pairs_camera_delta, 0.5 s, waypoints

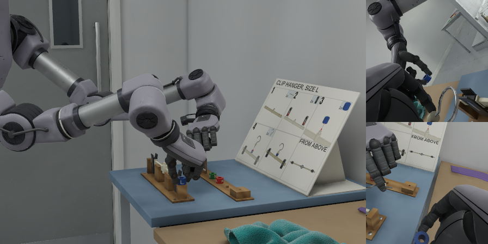R -1 130 1281, -13 84 52, 96 -1 26, 6, tips 15 31 124, 22 61 126, 5 44 67, -12 41 60, -27 39 54. L 43 106 1421, 9 96 -26, 35 22 91, 3, tips 14 -34 124, 22 -59 125, 5 -44 66, -12 -42 59, -27 -39 53. Base. Camera 1263, 0 -98 -17

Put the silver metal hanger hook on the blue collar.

R: position x=-8 y=-18 z=-35 rotation rx=-1.5 ry=+1.8 rz=-1.4 grip=-6 thumb thumb_x=+2 thumb_y=+7 thumb_z=-1 index index_x=-1 index_y=-7 index_z=-2 middle middle_x=+0 middle_y=+0 middle_z=+0 ring ring_x=+0 ring_y=+0 ring_z=+0 little little_x=+0 little_y=+0 little_z=+0 | L: position x=-18 y=-34 z=-57 rotation rx=+6.9 ry=-28.6 rz=+29.0 grip=-3 thumb thumb_x=+2 thumb_y=-9 thumb_z=-3 index index_x=-1 index_y=+8 index_z=-3 middle middle_x=+0 middle_y=-1 middle_z=-3 ring ring_x=+0 ring_y=-1 ring_z=-2 little little_x=+0 little_y=-1 little_z=-2 | base forward=+0 left=+0 turn_left=+0.0
